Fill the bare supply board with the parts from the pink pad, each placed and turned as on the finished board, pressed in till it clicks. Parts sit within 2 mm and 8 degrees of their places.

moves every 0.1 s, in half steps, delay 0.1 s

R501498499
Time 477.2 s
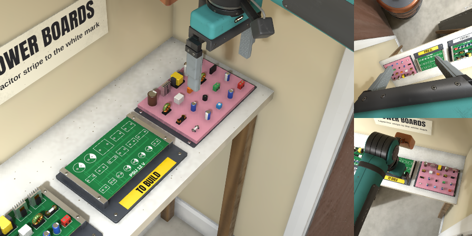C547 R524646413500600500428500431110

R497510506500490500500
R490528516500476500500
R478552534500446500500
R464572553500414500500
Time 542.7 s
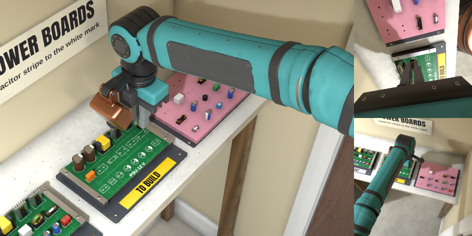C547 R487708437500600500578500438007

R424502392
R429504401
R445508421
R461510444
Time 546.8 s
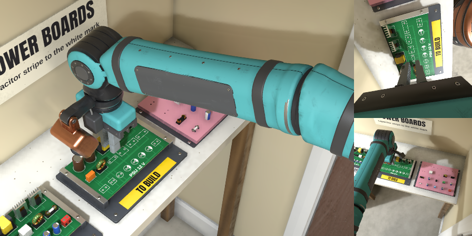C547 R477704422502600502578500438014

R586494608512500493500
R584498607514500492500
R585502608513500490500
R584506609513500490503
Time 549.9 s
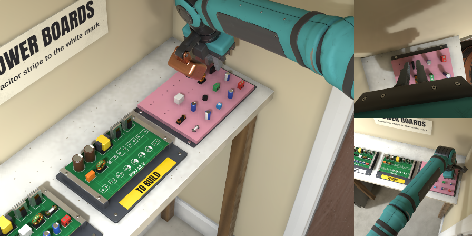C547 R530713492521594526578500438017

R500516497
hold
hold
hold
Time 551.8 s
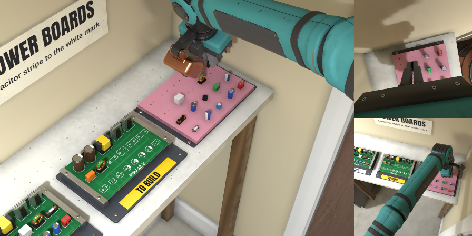C547 R526707488521594526578500438005

R417480385
R417488385
R418496387
R418502387
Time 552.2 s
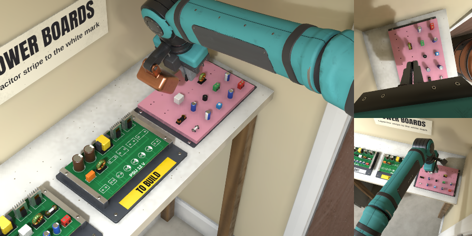C547 R513703469521594527578500438005

R418506387
R416510385
R418512387
R416514388
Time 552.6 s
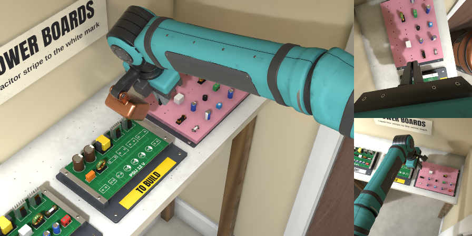C547 R499704450521594527578500438005

R417514389
R420516392
R429516401
R445516421
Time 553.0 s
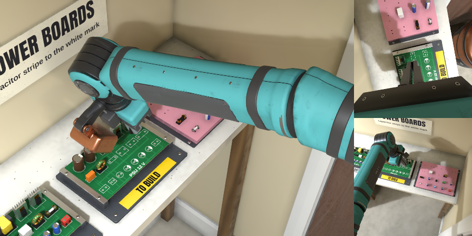C547 R484706432521594527578500438005

R461516444
R479516471
R492516486
R500516497
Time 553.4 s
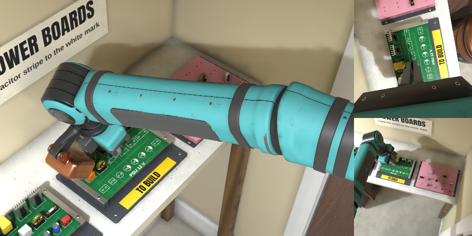C547 R476710421521594526578500438005

R503514500
hold
hold
hold
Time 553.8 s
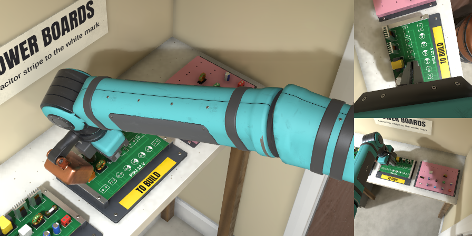C547 R476712420521594526578500438005

hold
R502498499
hold
R503498500
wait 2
R503506500
R503512500
R503518500498500501500
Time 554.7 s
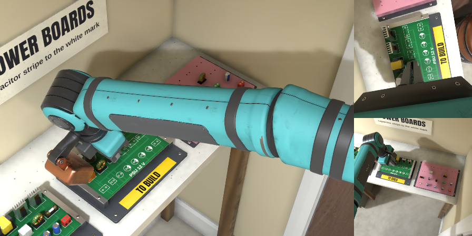C547 R476713420521594526578500438005

R504522502
R504522502
R504520502
R503510500
R502498499500500500500
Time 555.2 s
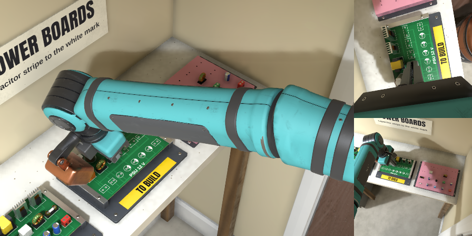C547 R476713420520594526578500438005

R502496499
hold
R502496499500500500500
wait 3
R502496499500500500510
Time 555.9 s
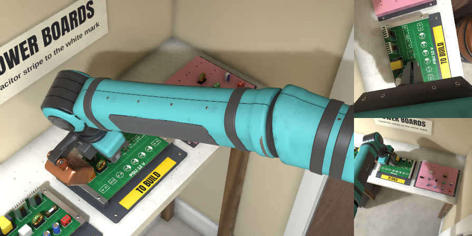C547 R476713420521594526578500438005

R502496499500500500508
hold
hold
R503492500
